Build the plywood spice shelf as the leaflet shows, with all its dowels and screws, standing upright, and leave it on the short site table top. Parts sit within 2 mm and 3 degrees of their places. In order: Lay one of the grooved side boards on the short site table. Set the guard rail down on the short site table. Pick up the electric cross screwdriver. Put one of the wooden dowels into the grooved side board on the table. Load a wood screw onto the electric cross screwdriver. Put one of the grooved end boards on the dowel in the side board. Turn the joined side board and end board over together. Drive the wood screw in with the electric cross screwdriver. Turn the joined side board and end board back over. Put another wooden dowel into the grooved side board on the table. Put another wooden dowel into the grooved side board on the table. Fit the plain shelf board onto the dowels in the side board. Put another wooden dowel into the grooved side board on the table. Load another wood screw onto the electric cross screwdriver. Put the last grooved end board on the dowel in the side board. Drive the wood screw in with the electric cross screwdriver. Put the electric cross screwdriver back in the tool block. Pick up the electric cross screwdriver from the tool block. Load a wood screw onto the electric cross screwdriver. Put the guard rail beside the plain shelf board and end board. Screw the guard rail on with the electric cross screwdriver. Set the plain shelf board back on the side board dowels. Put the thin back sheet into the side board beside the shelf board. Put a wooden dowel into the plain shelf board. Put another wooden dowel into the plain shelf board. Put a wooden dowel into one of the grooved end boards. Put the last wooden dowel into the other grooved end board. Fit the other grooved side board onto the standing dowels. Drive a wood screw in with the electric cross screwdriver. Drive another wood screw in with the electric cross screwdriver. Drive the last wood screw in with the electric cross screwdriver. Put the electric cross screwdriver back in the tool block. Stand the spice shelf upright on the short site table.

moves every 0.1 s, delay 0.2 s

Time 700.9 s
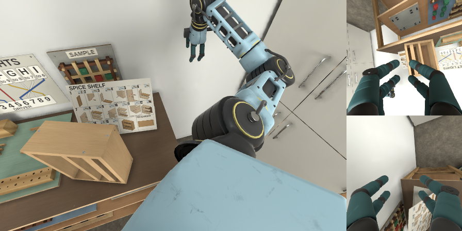C550 R522575409499591541517540410062t519461631i519539631m481539631r481461631e569560337 L446628199500542591402483508018t519517631i519483631m481483631r481516631e471542114 E438550

E587503
E615504
E632505
E633505
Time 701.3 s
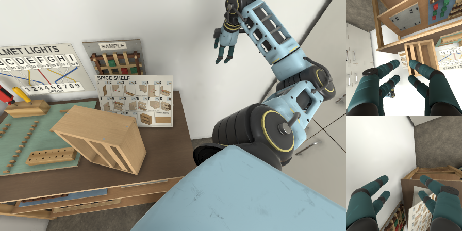C550 R562575399508591540496540409062t519461631i519539631m481539631r481461631e591560319 L440628212521542589406483530018t519517631i519483631m481483631r481516631e444542124 E451551

E619505
E590504
E554502
hold
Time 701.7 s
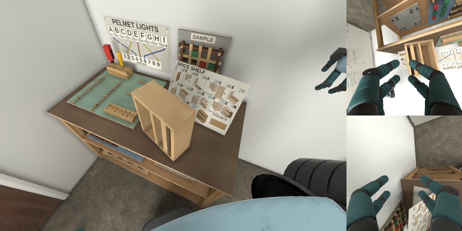C552 R640574344527591530449540424062t519461631i519539631m481539631r481461631e623559260 L438628247563542565435483574018t519517631i519483631m481483631r481516631e396541169 E482552

hold
hold
hold
hold
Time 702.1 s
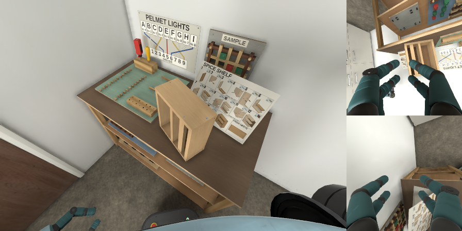C552 R653574324531591526440540431062t519461631i519539631m481539631r481461631e625559243 L441628255571542556446483582018t519517631i519483631m481483631r481516631e389541183 E490552

hold
L495509506499504501500t500506500i500495500m500494500r500506500
L490518514498508502500
L484531527496513503500i500495500e465521552
L483538539496516503500e462527571
L491538551497516502500
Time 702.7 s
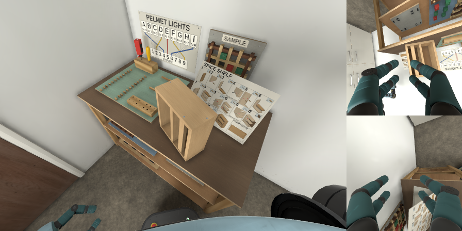C552 R653574324531591526439540431062t519461631i519539631m481539631r481461631e625559243 L439630256573543553449483584025t519521631i519480631m481480631r481520631e386543187 E490552

L503533559499514500500
L515524561501510499500
L523518561502507497500
L530512559502505495500
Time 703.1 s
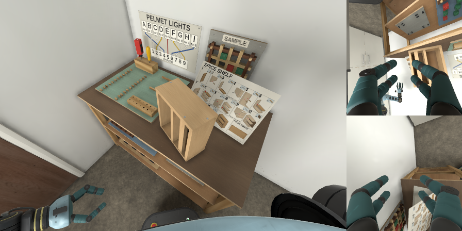C552 R654574324531591526440540431062t519461631i519539631m481539631r481461631e626559243 L436642269580546538464485592029t519523631i519478631m481478631r481522631e375555212 E490552

L534507557502503494500
L539502555502501492500
L542499552503499491500
L544496550502498489500
